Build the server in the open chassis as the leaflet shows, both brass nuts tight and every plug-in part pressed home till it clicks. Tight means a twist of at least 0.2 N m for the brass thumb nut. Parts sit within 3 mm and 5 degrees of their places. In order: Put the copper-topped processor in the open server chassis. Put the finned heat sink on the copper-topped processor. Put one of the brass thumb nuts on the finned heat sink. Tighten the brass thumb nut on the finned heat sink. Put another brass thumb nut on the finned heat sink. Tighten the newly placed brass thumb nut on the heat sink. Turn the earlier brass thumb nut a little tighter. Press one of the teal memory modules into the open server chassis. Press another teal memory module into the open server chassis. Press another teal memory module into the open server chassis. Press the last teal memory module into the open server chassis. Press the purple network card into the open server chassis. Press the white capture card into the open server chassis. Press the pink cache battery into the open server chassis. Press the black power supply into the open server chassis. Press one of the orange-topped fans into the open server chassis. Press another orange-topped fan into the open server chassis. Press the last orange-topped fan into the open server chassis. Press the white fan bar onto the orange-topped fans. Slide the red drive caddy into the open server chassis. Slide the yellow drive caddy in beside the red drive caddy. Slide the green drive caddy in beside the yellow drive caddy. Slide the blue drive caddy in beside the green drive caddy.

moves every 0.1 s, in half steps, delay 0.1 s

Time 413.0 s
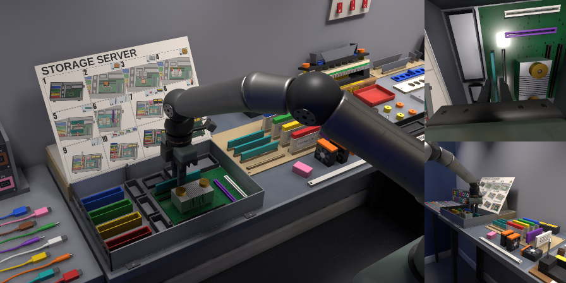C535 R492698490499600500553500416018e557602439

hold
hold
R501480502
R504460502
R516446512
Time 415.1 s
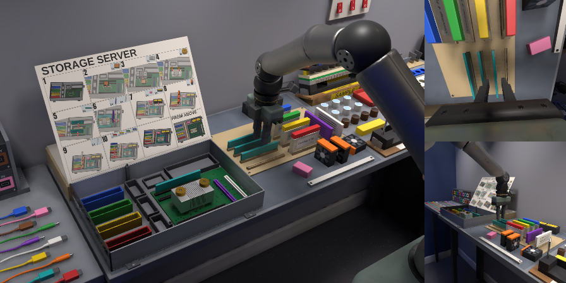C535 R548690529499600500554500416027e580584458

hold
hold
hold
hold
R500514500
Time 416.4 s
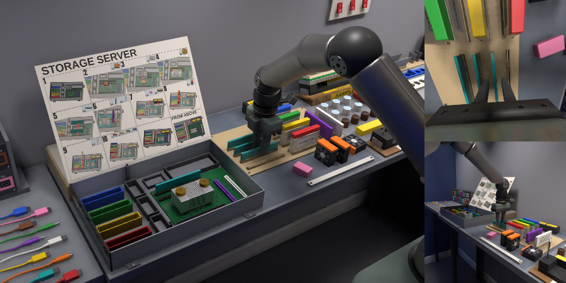C535 R549698529500600500554500416024e578588461

hold
hold
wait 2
R500480500
R499458498
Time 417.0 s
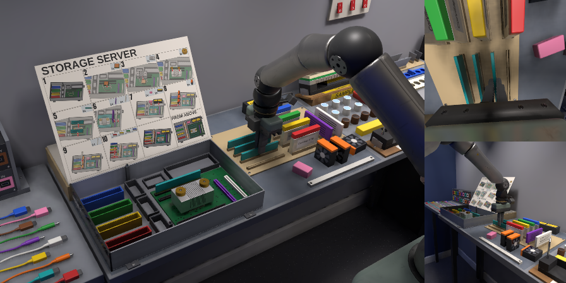C535 R549698529500600500554500416005e578588461

R492438493
R480430486
R460436468
R439452450
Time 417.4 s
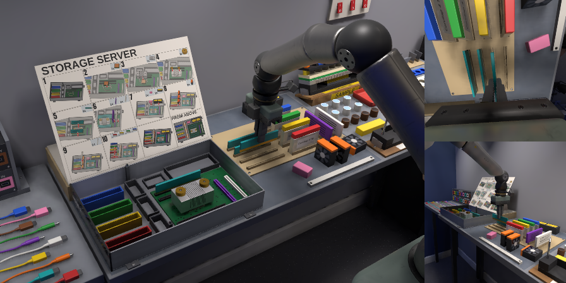C535 R546686527499600500554500416005e580583456

R426474441
R422490437
R421498435
R421500435
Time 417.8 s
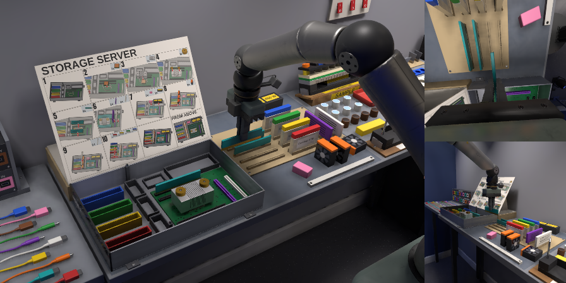C535 R531679515500600500553500416005e577581447

R421500435
R421500435
R421500435
R423504436
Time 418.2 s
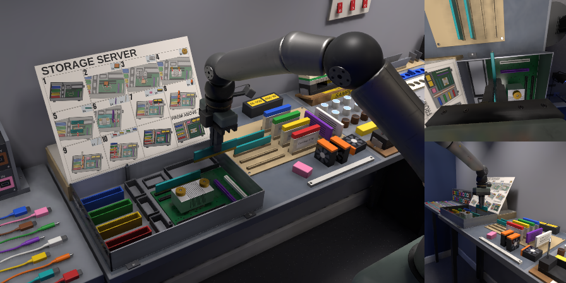C535 R513679500500600500554500416005e570584440

R431516445e466530473
R444532456e467534480
R464548470e473532490
R478556483
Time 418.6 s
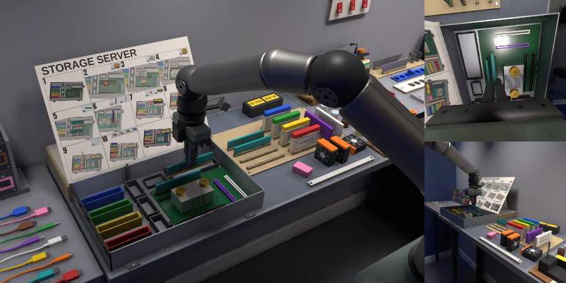C535 R498683488500600500554500416005e563591434

R489550493
R496540498
R500520500
R502506499
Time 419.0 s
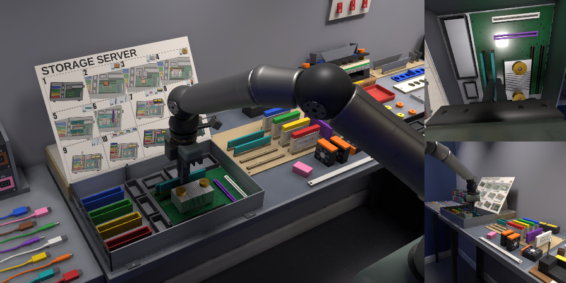C535 R495694485500600500554500416005e559596434

hold
R500500500
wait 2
R500502500
R498506501
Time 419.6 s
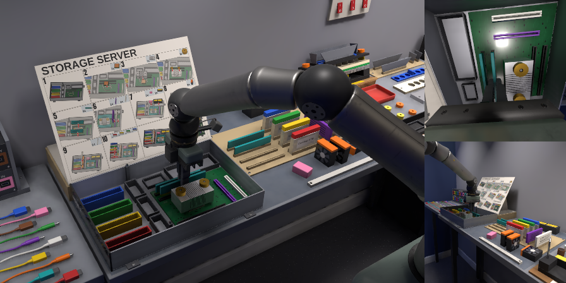C535 R495694485499600500554500416005e559596434

R498510501
R500510500
R500508500
R500508500
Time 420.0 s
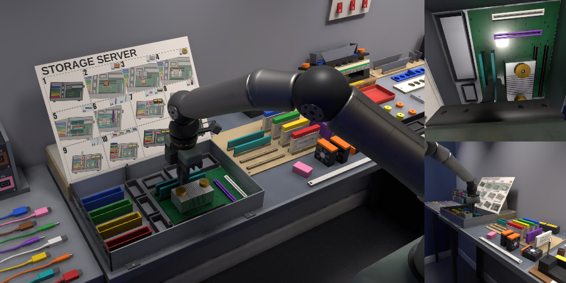C535 R495696485500600500554500416005e558597435

R500514500
R502518499
R502526499
R502534499
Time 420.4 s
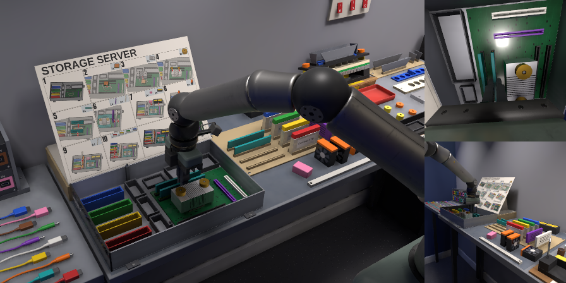C535 R495697485499600500554500416005e558598435

R503540498
R503546498
R503546498
hold
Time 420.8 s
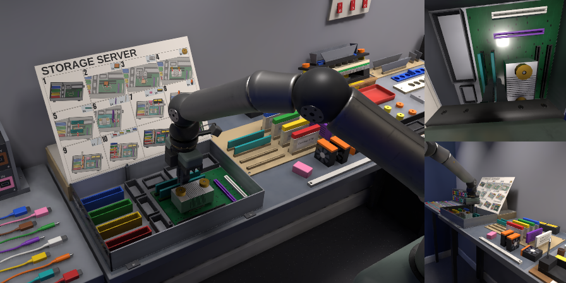C535 R495698485499600500554501416005e558598435

hold
R502530499
R502514499
R500506500
R500502500499500498510
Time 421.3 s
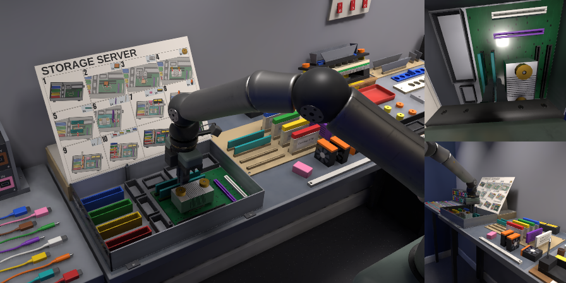C535 R495698485499600500554500416005e558598435

R501500502500500500509
hold
hold
hold
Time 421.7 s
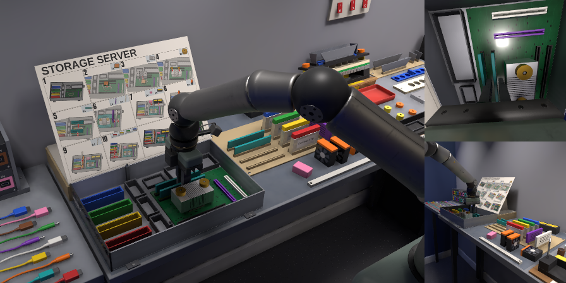C535 R495698485499600500554500416014e558598435

hold
R500480500
R504458502
R515444514
R529444530
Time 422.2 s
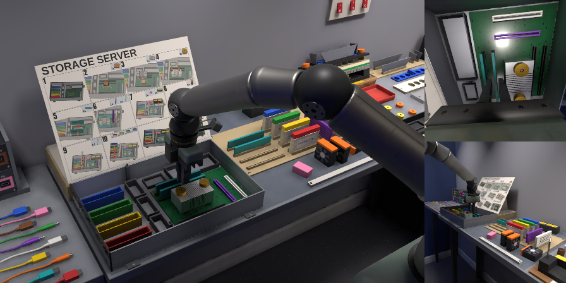C535 R495693486499600500554501416014e560596434

R548462551
R563484565499500498503
R568496574
R570500573500500500503
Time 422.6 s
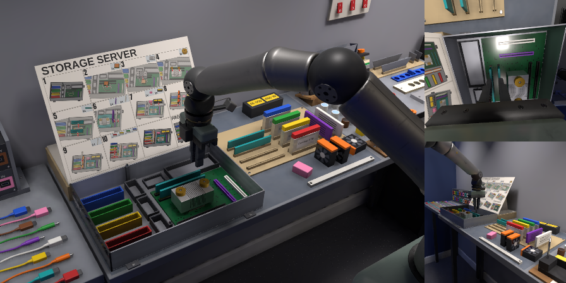C535 R505684496500600500554500416017e565589439

R570504573
R570504573
R571504574
R571502574500500500504
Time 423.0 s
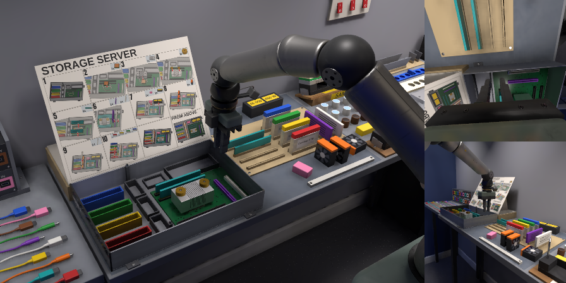C535 R521685512499600500554500416020e571587448

R570502573
R568504569
R559510563
R548520551502500499504
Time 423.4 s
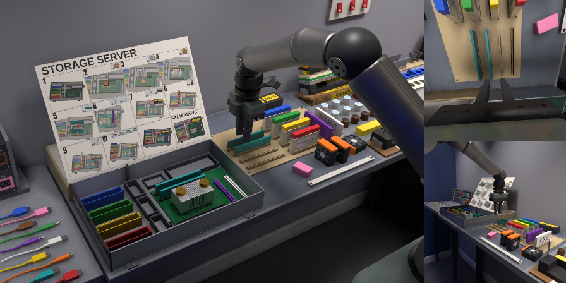C535 R537685529499600500554500416024e577588458

R529528530
R511532512
R502522503
hold
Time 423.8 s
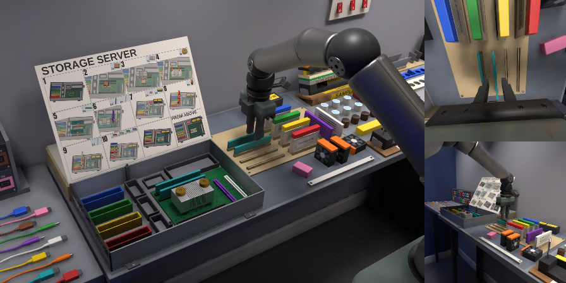C535 R544691536500600500554500416028e578591463

hold
hold
hold
R500514500
R500530500e489516504
